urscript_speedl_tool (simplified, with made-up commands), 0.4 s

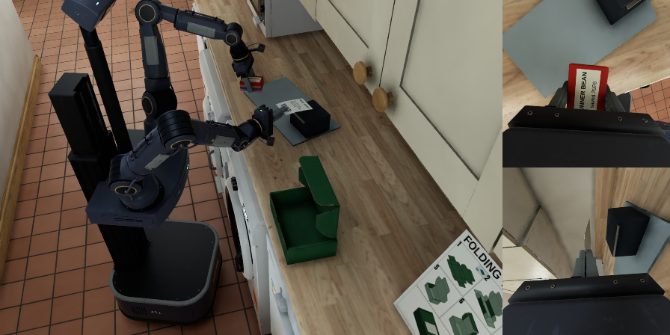R 71 1003 1328, 75 0 66, 0 100 0, 0. L -44 1031 1545, 27 96 -6, -21 0 -98, 57. Base. Camera 1164, -3 69 72, 100 5 0

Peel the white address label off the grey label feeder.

right: speedl(in_tool([0.090, -0.020, -0.216, 0.00, 0.30, 0.01]), a=5)
right: rq_move(255)
left: speedl(in_tool([0.000, 0.001, 0.000, 0.00, 0.00, 0.00]), a=5)
left: rq_move(135)
set_base([0.000, 0.000, 0.000])
